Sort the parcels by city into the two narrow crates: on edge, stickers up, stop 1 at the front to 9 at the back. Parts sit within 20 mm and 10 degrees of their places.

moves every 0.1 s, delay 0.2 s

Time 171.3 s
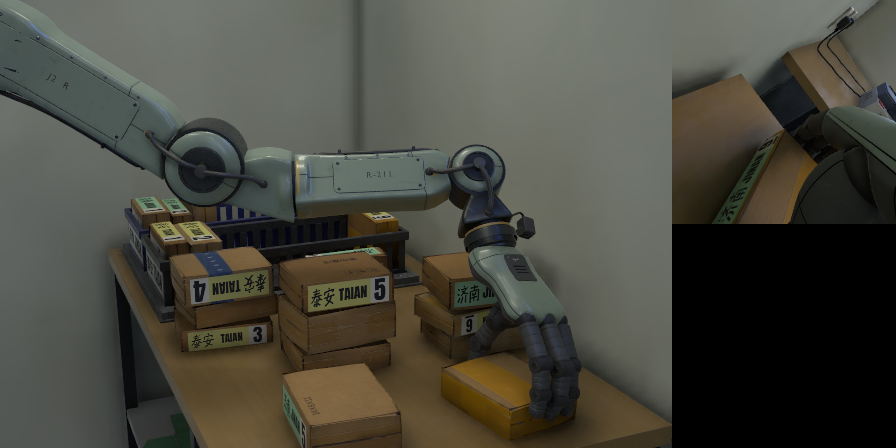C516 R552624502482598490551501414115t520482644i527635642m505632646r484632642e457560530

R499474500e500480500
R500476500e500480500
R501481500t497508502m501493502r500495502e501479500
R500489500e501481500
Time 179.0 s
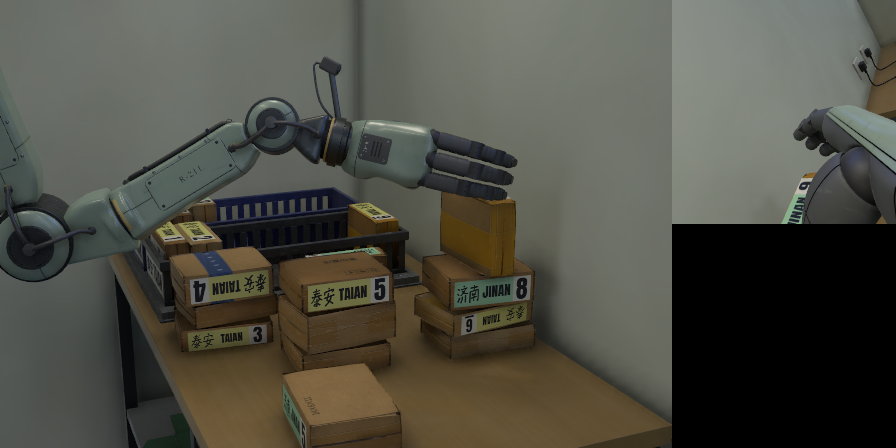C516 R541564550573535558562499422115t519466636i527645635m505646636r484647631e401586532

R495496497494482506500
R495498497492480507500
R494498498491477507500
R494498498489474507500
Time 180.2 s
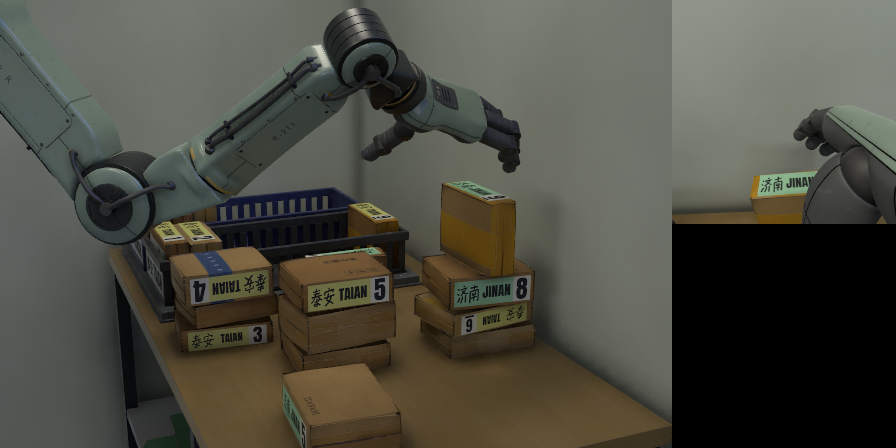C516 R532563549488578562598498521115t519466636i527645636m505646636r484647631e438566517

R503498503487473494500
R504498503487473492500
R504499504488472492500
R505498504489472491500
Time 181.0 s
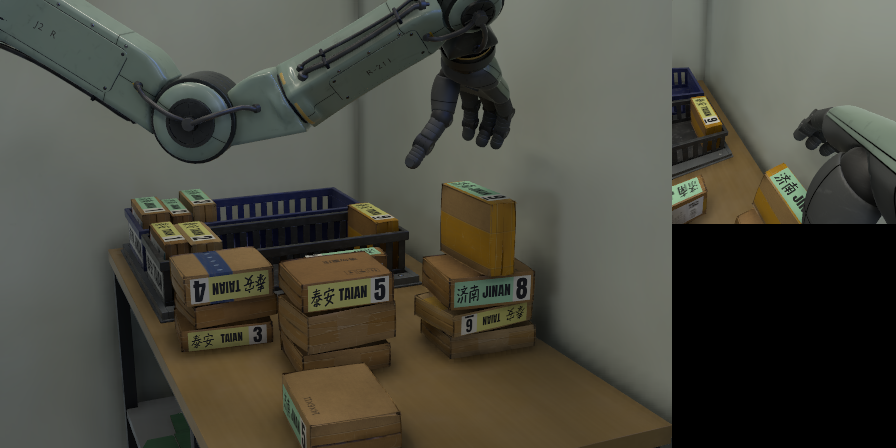C516 R536563550481598510541499591115t519466636i527645635m505646636r484647631e460543521

R510500503496473486500
R511501502497472486500
R512504502499472486500
R513514502501474487500
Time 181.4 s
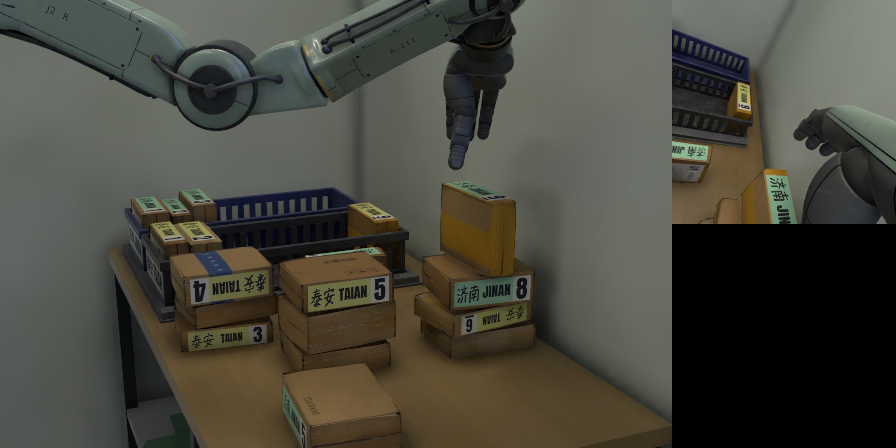C516 R542564551500600501498499600115t519466636i527645635m505646636r484647631e465534524

R512522501502476488500
R509521501502482491500
R506515500501489494500
R503507500
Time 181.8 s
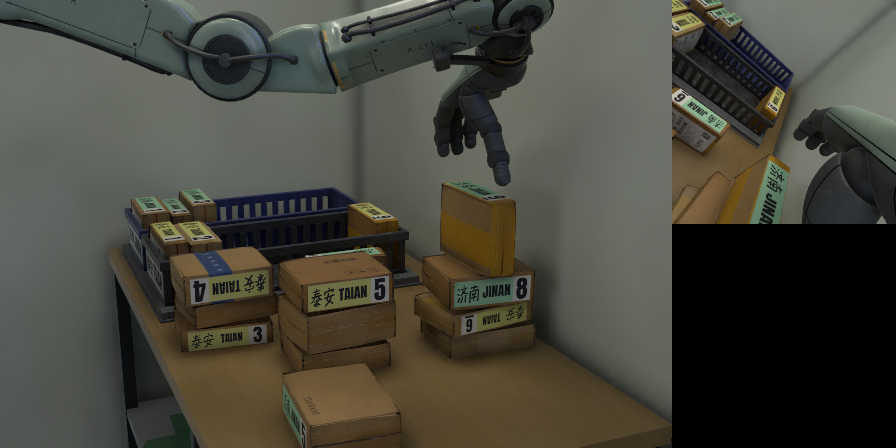C516 R547572552514599506466499594115t519466636i527645635m505646636r484647631e468526525

R501501500500499499500
hold
R500500500
hold
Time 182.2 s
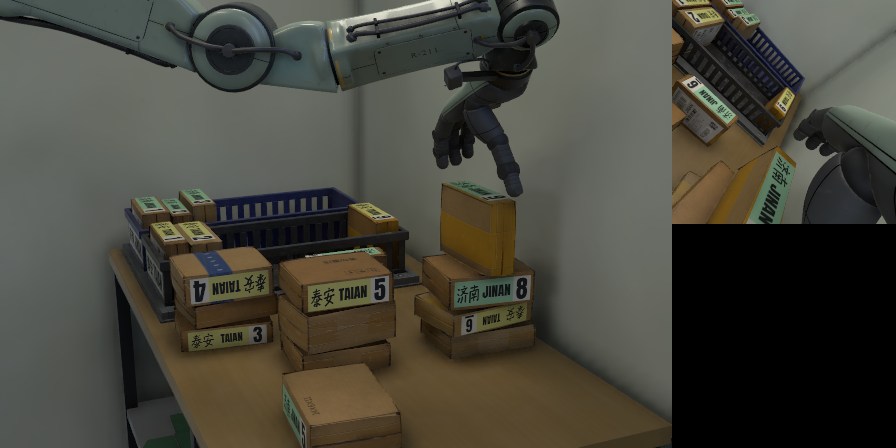C516 R547573552516598507464499593115t519466636i527645635m505646636r484647631e469525525

R499503500
R499507500
R499513499500499500500
R499516499
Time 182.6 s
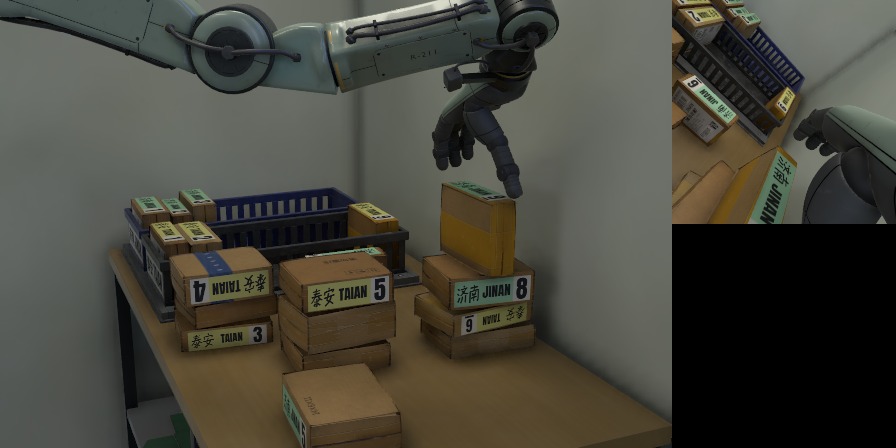C516 R547575552516599507464499593115t519466636i527645635m505646636r484647631e469526525

R499513499500499500500
R499508499
hold
R499501500
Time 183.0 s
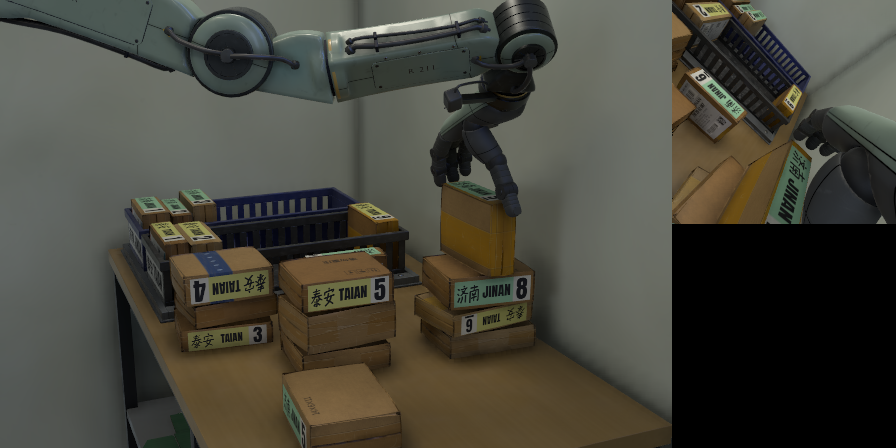C516 R547580551516599507463499593115t519466636i527645635m505646636r484647631e468527525

R500500500t500502501i500498502m500498502r500498502
Rt500505502i500495504m500495504r500495504
Ri500495504m500495504r500495504
Rt500504502i500494504m500494504r500495504
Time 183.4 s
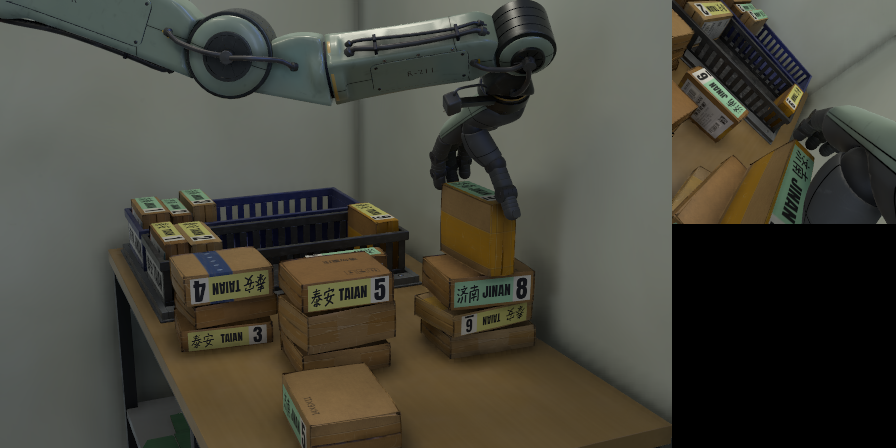C516 R547581551516599507463499593115t519468637i527643637m505644638r484645633e468527525

Rt500504503i500495504m500495504r500495504
Ri500495504m500495504r500495504
Ri500497502m500495503r500495504
Rt500502501i500500499m500494504r500494503
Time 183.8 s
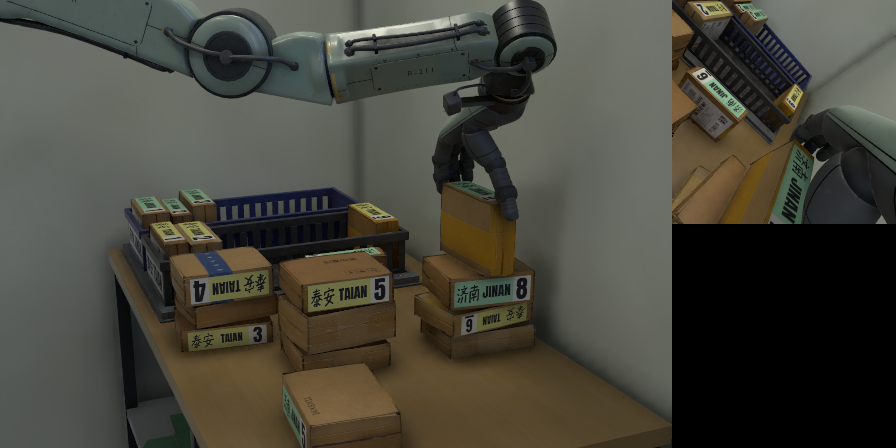C516 R547580551516598507463499593115t519474640i527637643m505636644r484637639e468527525

Rt500504502m500494503r500494503
Ri500501499m500495503r500494503
Rm500500499
Rt501504500i500497501m500497500r500499501
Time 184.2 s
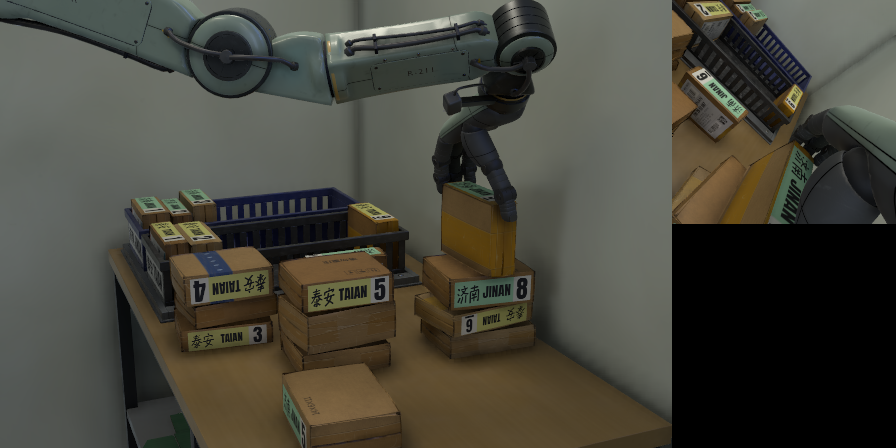C516 R547580551516598507463499593115t519476642i527637641m505633647r484631643e468527525

Rt501509503i500494503m500494501
Rt500513504i500491503m500492502
hold
Rt499513504i500493503m500491502r500498501
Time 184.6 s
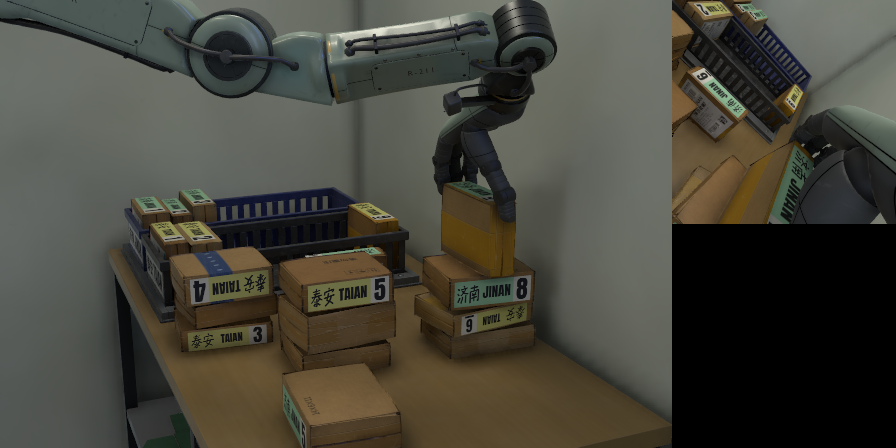C516 R547580551516598507463499593115t520480643i527633643m505632647r484630644e468527525

hold
Rm500490502
Ri500492503
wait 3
R500501500501499500500
Rt499509502m501489502
hold
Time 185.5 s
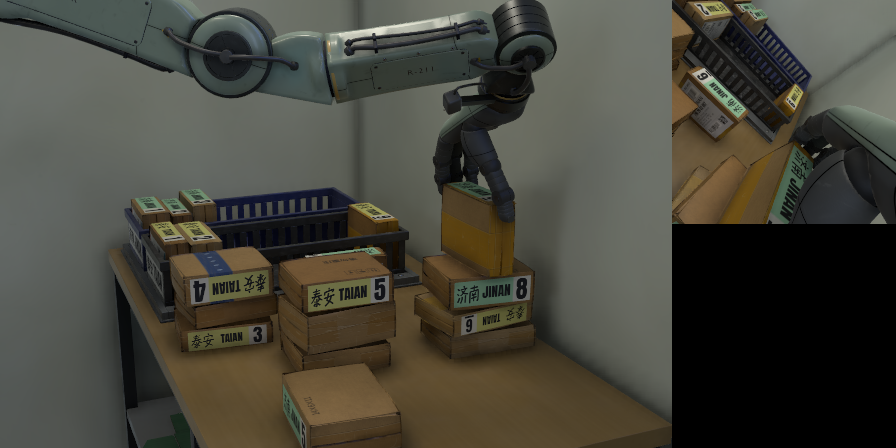C516 R547580551516598507462499593115t520482644i527634643m505633647r484628645e468526525

hold
R500494501
R499485502
R497473508
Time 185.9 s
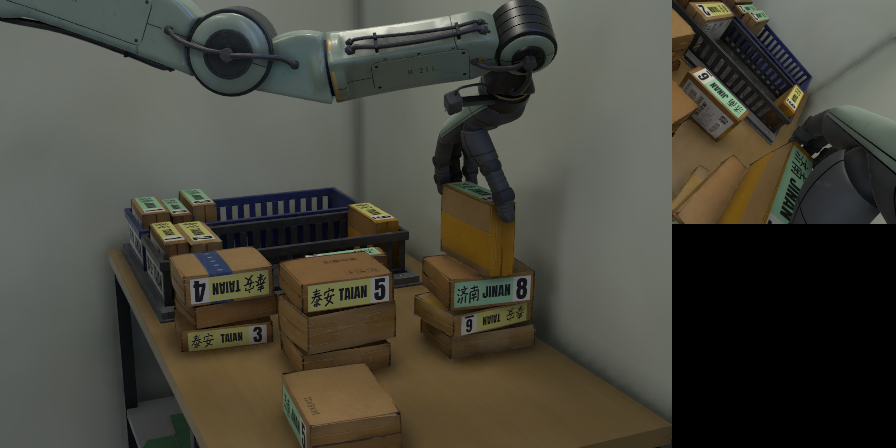C516 R547579551516598507462499592115t520483644i528634643m505633647r484628645e468526525

R493465517
R487470534t497508501
R481482548500501500500
R478493557
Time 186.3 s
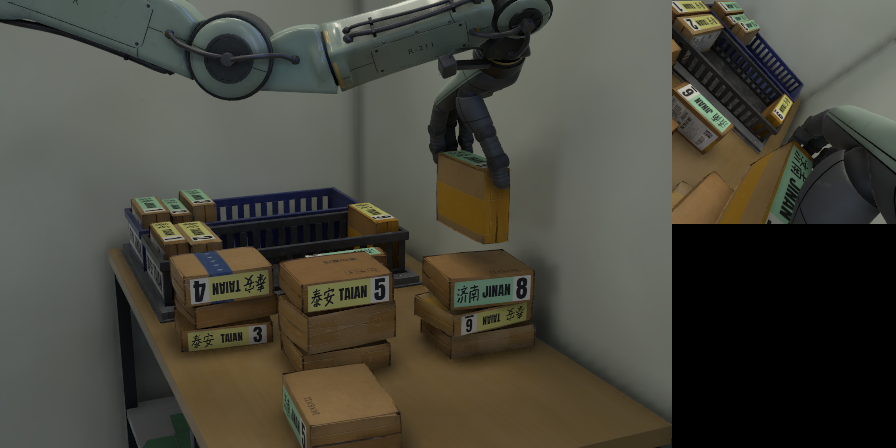C516 R544567559516598508462499592115t520483644i528634643m505633647r484628645e467530529

R477498560
R477500560
R477500559
R477499559
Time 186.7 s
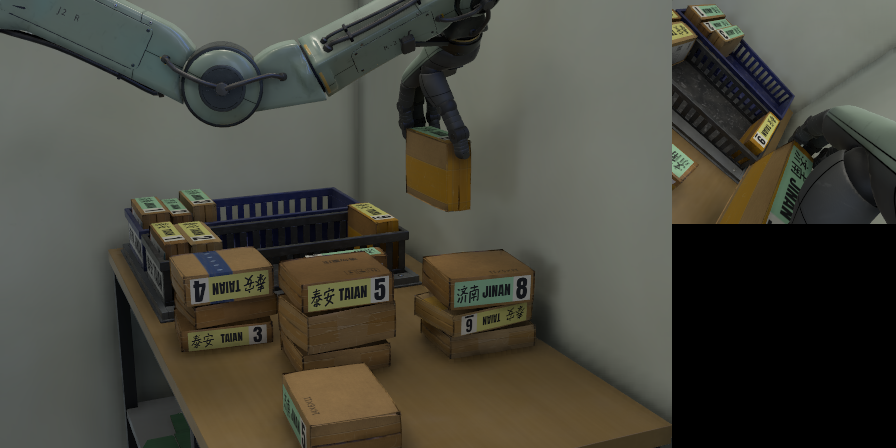C516 R533565585516598507463499593115t519483644i528634643m505633647r484628645e461540542

R477500560t498507501m500488502
R477500560
R477499560
R477499559500501500500
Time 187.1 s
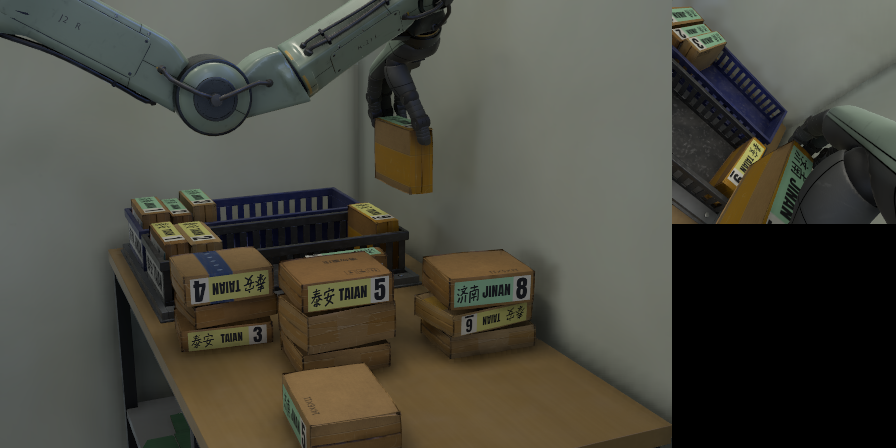C516 R521565615516598507463499593115t519483644i528634643m505633647r484628645e455544556

R477499559
R477499560
R477499560
R477499559
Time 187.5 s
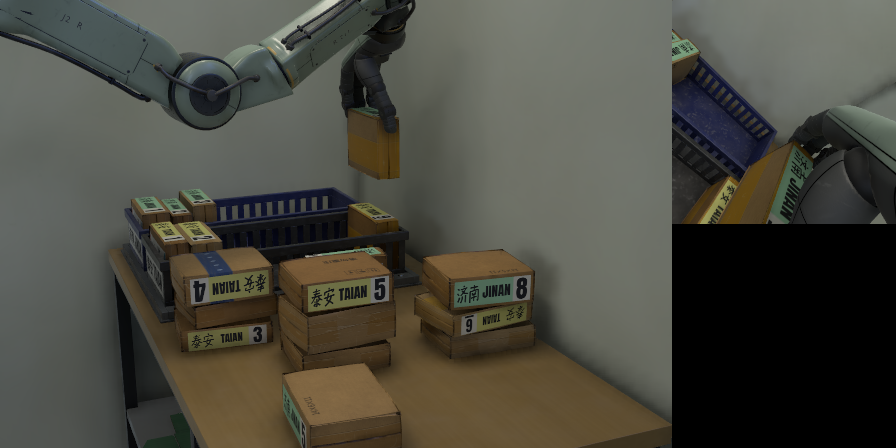C516 R510565641516599506464500593115t519483644i528634643m505633647r484628645e449543570

R477500558
R478504557
R480508553
R485510539t497506501m501487503
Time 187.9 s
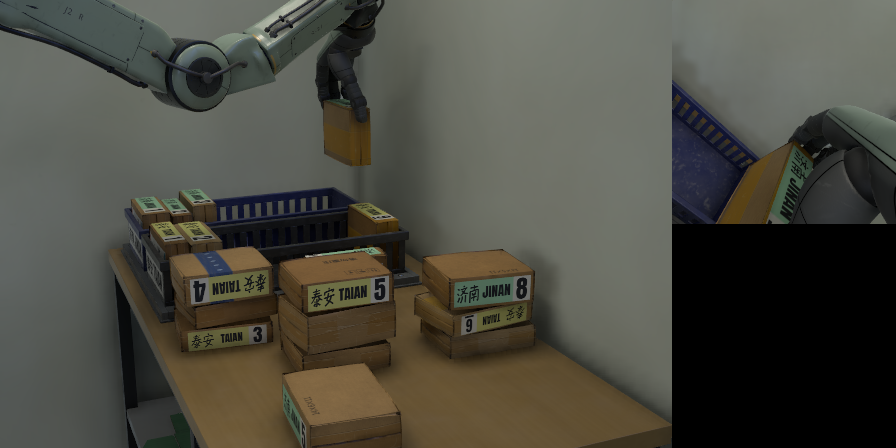C516 R499566667516599506464500593115t519483644i527634643m505633647r484628645e444538584

R491510523
R497506509
hold
R501499499501501500500
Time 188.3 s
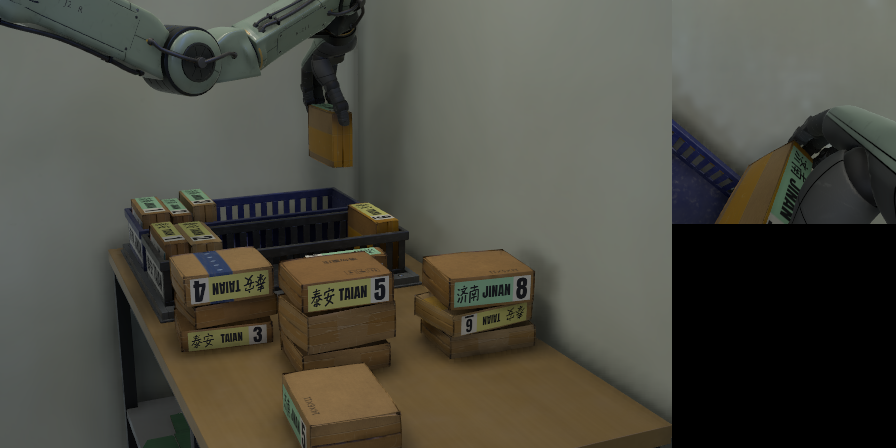C516 R496570676516598506464500593115t519482644i528634643m506632648r484628645e441535590

R500499500
hold
R500500500
R500505499e500505500
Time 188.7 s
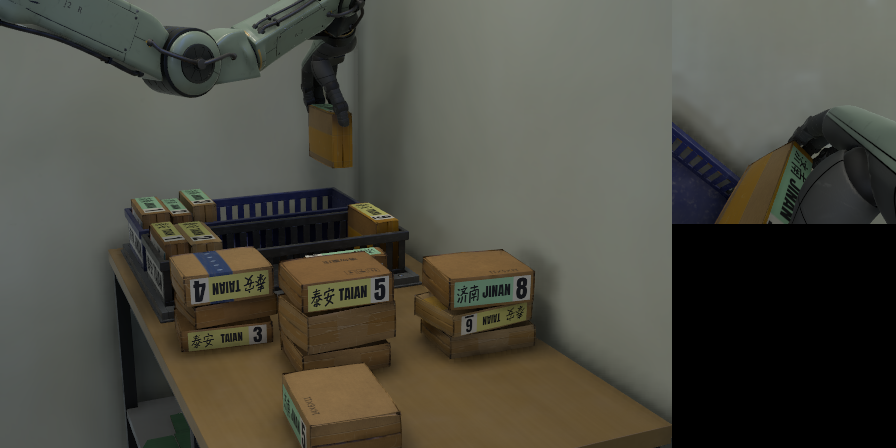C516 R496570676516598507465499594115t519482644i528634643m506632648r484628645e441536590

R500512499e500513500
R500517500e500518500
R501516500e501517500
R500509500e500511500
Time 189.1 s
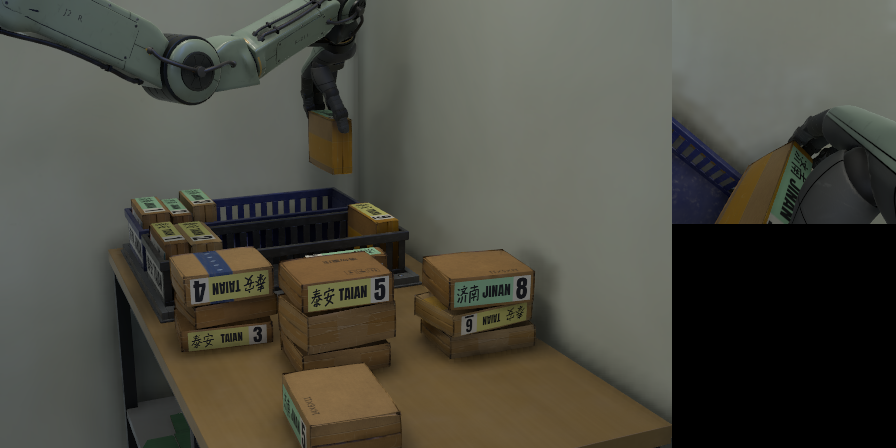C516 R496576676516598507465499594115t519482644i528634643m506632648r484628645e441541590

hold
Rt499507501m500488502
hold
hold
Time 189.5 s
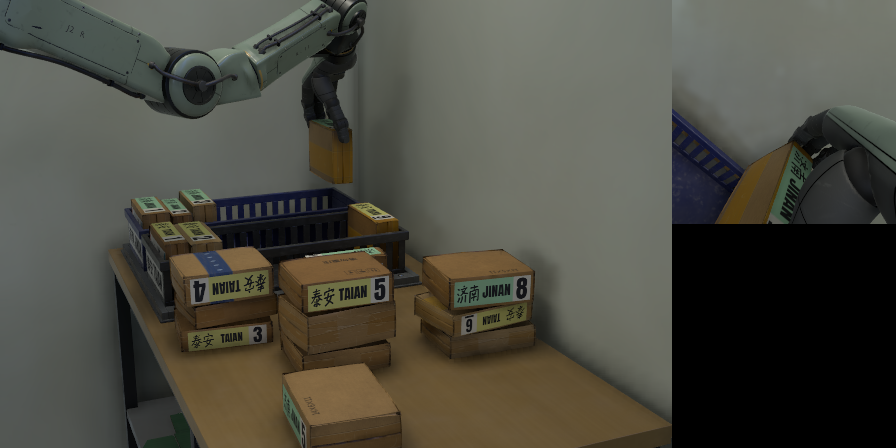C516 R496577676516598507465499594115t519482644i528634643m506632648r484628645e441543590

R500507500500500499500
R500514500
R499522500
R499528500501499499500
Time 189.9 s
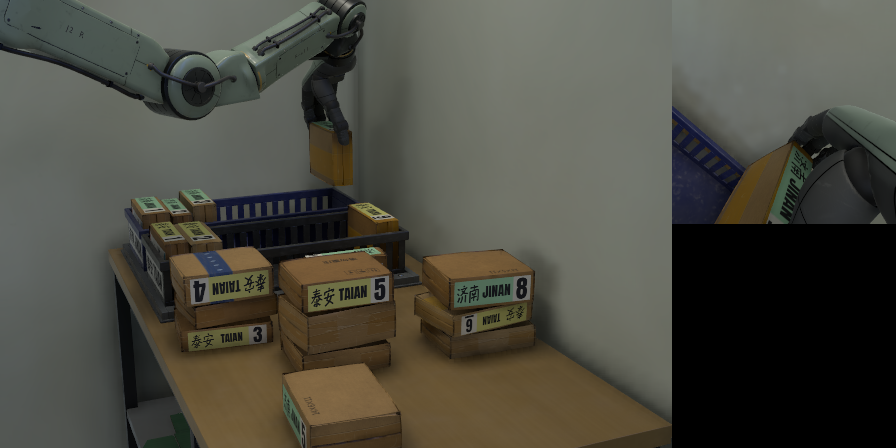C516 R496581676517598507465500594115t520482644i528634643m506632648r484628645e440545589

R500532500
R501531500
R500532499
R500531499
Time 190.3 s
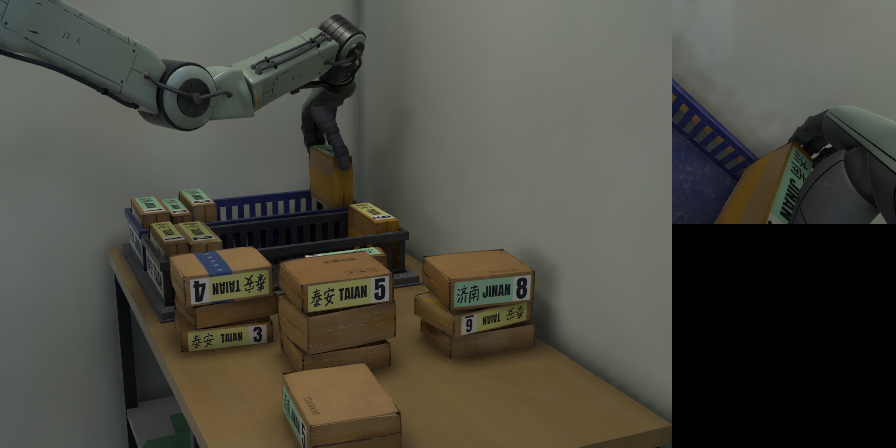C516 R496596676517598508464499593115t520482644i528634643m506632648r484628645e439548588

R501526500
R502520501
R504511501
R506504502
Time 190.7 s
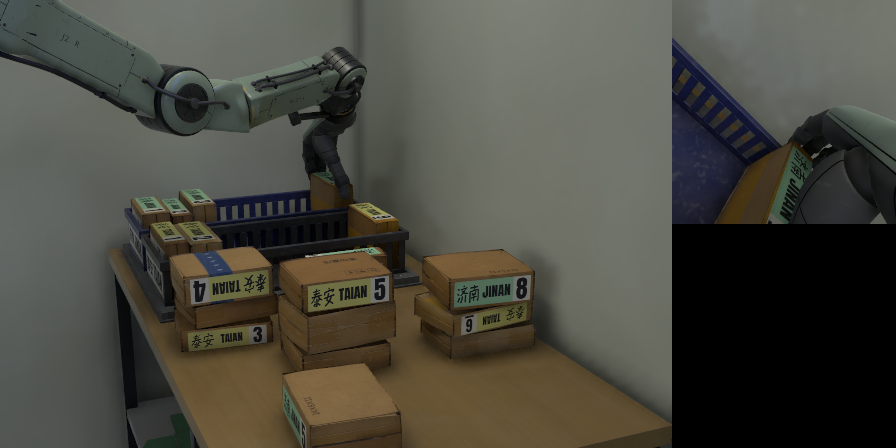C516 R496606676518598508464499593115t520482644i528634643m506632648r484628645e438549587

R505501502500501500500
R503501500
R502501499
R502502499
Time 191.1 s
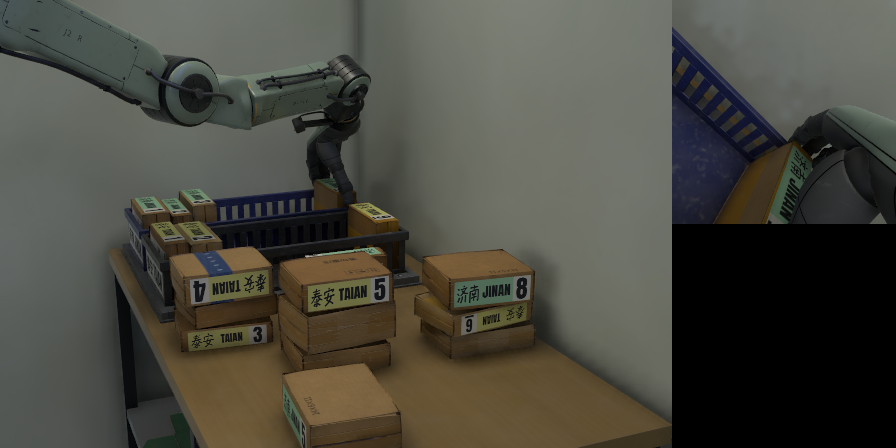C516 R498607677517598508464499593115t520482644i528634643m506632648r484628645e440546588

hold
hold
R502501499t498503501i500496502m500494502
Rt500499500i500500501m500499500
R502500499i500500499m500500499r500501500
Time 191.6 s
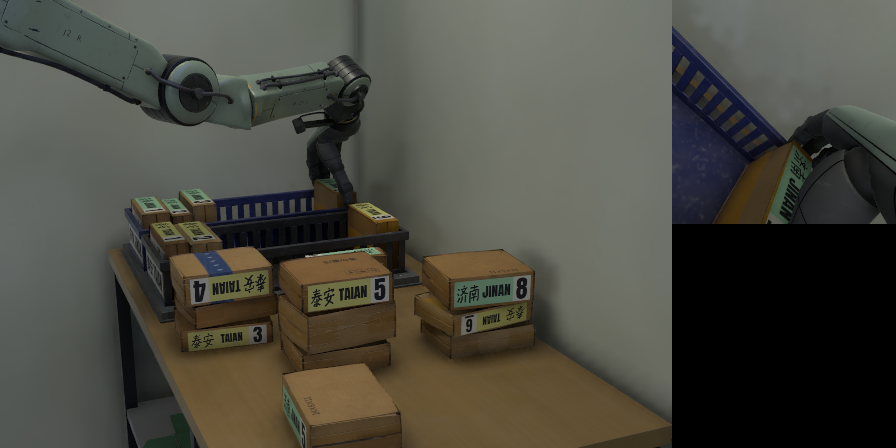C516 R498607677517598508464499593115t520482644i528635643m506633648r484628645e440546588

R501499500t500500499i500500499m500500499r500501499
R501498500t499500499m500500499r500502499
Rt498499499i499501499m500501499r500502499
R500498500t499496497i499505497m499504497r500506497
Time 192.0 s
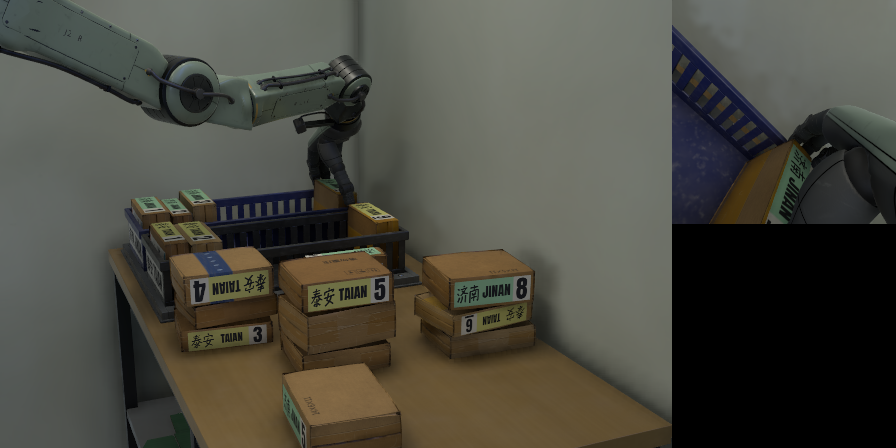C516 R498607677517598508464499593115t521480642i529636642m507634646r484629644e440546588

Rt500492495i499508494m499507493r500508494
Rt500493496i500505496m499507494r500510493
Ri500502499m499504497
Rt499499500i500499502m499501500
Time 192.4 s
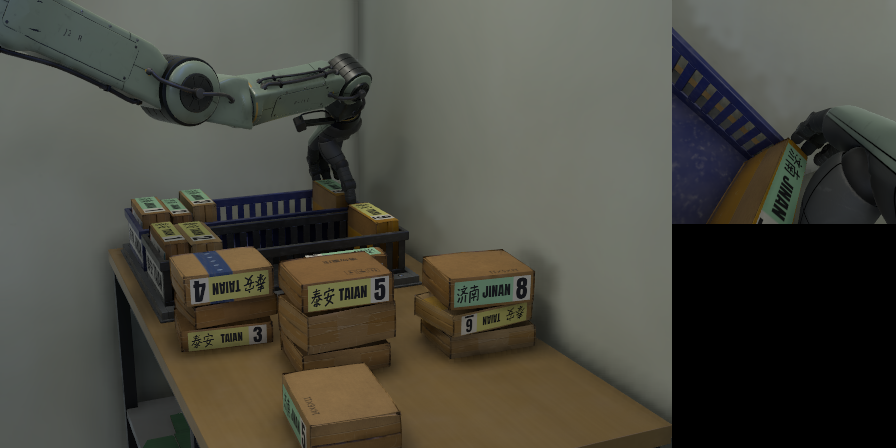C516 R498607677518598508465499593115t520473638i528643637m506641640r484637638e440546588

Ri500498502m500499500
R500497500m500499500
R500491500
R500483496500501500500
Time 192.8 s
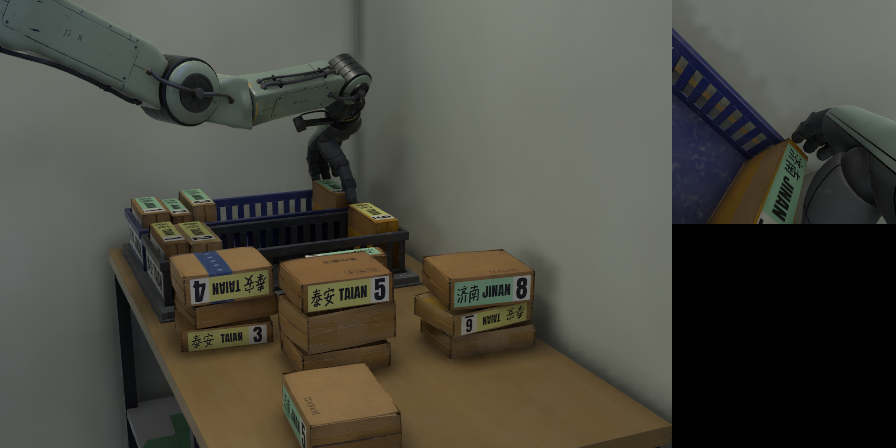C516 R498606677518598507465499593115t519471638i528641639m505641640r484641636e440546588

R500474489500503501500
R500472480499506502500
R500480470499509502500
R500490463499511503500
